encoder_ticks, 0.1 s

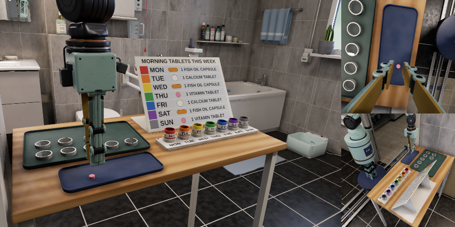R joints -21 40 124 -5 16 -64, 611 219 72, 1 -2 -100, -100 0 -1, 27. Torso joints 151. Camera 52 356 356, 81 -50 -30, -51 -86 6
1805,2500,3464,1992,2230,1322,27,151

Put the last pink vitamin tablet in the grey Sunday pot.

1802,2518,3465,2037,2207,1283,27,151
